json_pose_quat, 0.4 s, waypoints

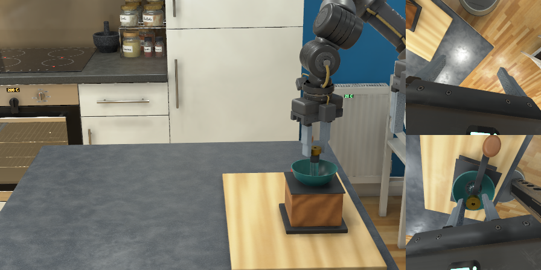R 406 -341 1102, 1 1 -100, -100 -8 -1, 37. L 457 26 1259, 0 0 -100, 0 100 0, 110. Camera 1205 770 1623, -40 -85 -34, -90 43 -2
{"right": {"position": [0.406, -0.341, 1.102], "rotation": [0.004, -0.733, 0.680, -0.001], "gripper": 0.037}, "left": {"position": [0.457, 0.026, 1.259], "rotation": [0.000, 0.000, -1.000, 0.000], "gripper": 0.110}}

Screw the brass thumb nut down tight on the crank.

{"right": {"rotation": [0.004, -0.967, 0.256, -0.003]}}
